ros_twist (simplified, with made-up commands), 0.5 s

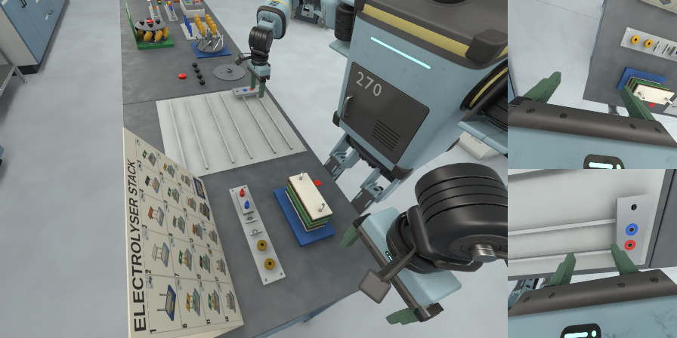R 238 -445 65, 1 0 -100, -3 -100 0, 65. L 474 336 226, 0 0 -100, -13 -99 0, 110. Base. Camera 713 333 619, -35 -54 -76, -88 48 6

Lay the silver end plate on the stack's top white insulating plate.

right_twist: {linear: {x: -0.039, y: -0.136, z: -0.027}, angular: {x: 0.00, y: 0.00, z: -0.18}}
right_gripper: {position: 0.065}
left_twist: {linear: {x: 0.000, y: 0.000, z: 0.000}, angular: {x: 0.00, y: 0.00, z: 0.00}}
left_gripper: {position: 0.110}
cmd_vel: {linear: {x: 0.000, y: 0.000}, angular: {z: 0.000}}
